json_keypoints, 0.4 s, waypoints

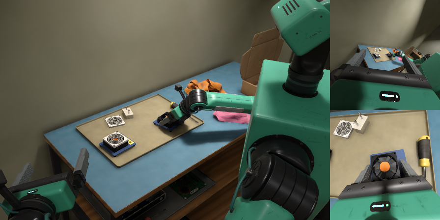R 494 -435 34, 63 -22 -75, -32 -95 1, 87. L 499 350 415, 35 -93 -7, -88 -35 33, 110. Base. Camera 163 742 853, 24 -81 -53, -95 -32 5
{"right": {"points": [418.5, -409.5, 123.9, 511.2, -384.6, 34.2, 477.4, -486.1, 34.8]}, "left": {"points": [457.0, 462.2, 423.2, 442.1, 327.2, 436.4, 555.9, 373.1, 393.3]}, "base": [0.0, 0.0, 0.000]}

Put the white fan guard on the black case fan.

{"right": {"points": [418.7, -408.8, 138.1, 511.7, -383.9, 48.6, 477.7, -485.4, 49.1]}, "left": {"points": [456.7, 461.4, 423.5, 441.8, 326.4, 436.6, 555.6, 372.2, 393.7]}, "base": [-0.2, 0.0, 0.001]}
